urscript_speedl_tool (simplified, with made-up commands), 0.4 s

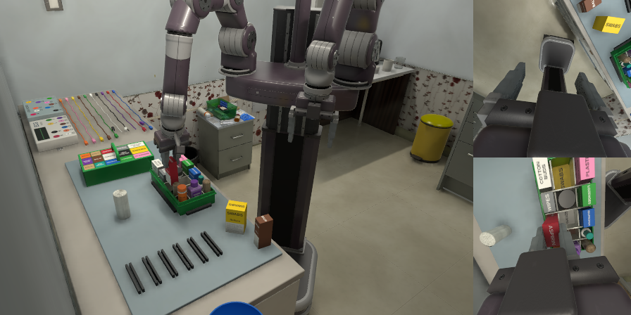R -199 561 930, -16 96 24, 83 0 55, 26. L 208 419 824, 0 100 0, -96 0 28, 94. Base. Camera 718, 1 50 86, 100 -2 0

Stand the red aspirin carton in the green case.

right: speedl(in_tool([-0.011, 0.002, 0.042, 0.00, 0.00, 0.00]), a=5)
right: rq_move(186)
left: speedl(in_tool([-0.001, 0.000, -0.001, 0.00, 0.00, 0.00]), a=5)
left: rq_move(0)
set_base([0.000, 0.000, 0.000])
